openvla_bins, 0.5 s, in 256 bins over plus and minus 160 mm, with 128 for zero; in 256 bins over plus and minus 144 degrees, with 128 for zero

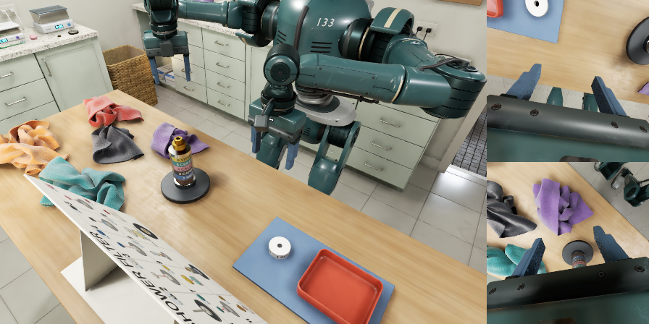R -205 -245 857, 0 76 65, 98 -13 15, 77. L 66 -16 668, -2 76 64, -78 -41 47, 80. Base. Camera 610, 1 -76 -65

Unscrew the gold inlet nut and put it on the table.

142 183 77 128 166 160 178 128 128 128 128 128 128 185 128 128 128
